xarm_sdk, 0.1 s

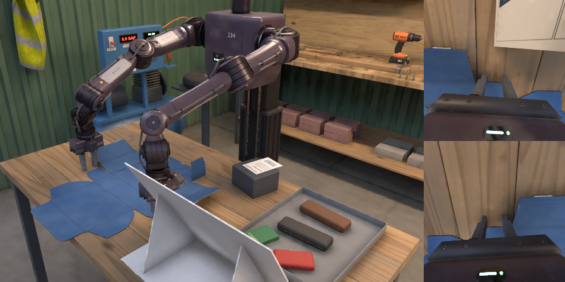R 647 -204 13, 0 -6 -100, -100 -7 0, 32. L 638 227 13, 0 5 -100, 100 -2 0, 32. Base. Camera 1174 979 666, -64 -65 -41, -71 70 1
right.set_servo_cartesian([646.7, -204.2, 12.6, 180.0, -3.4, -86.0])
right.set_gripper_position(246)
left.set_servo_cartesian([638.3, 226.7, 12.5, -180.0, -3.0, 88.8])
left.set_gripper_position(249)
base.move(0.0, 0.0, 0.0)

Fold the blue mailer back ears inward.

right.set_servo_cartesian([644.5, -190.6, 7.4, 180.1, -3.0, -85.9])
right.set_gripper_position(245)
left.set_servo_cartesian([637.1, 213.4, 8.4, -179.8, -2.5, 88.2])
base.move(-0.1, -0.2, 0.0)
